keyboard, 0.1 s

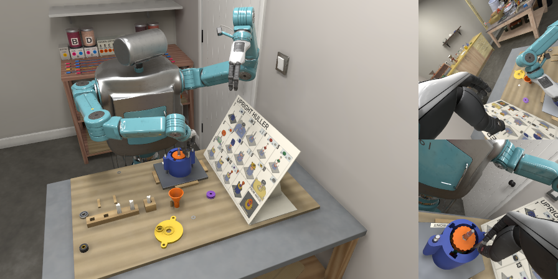R -77 740 1026, 2 100 5, 41 -6 91, 2, tips 16 34 124, 16 57 126, 7 45 63. L 94 432 1020, 0 100 0, 14 0 99, 68, tips 15 -5 124, 23 -88 126, 7 -88 125. Base. Camera 881, 1 55 83, 100 -1 0

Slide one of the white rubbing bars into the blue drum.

R> f2 x2 thumb 1 -1 1
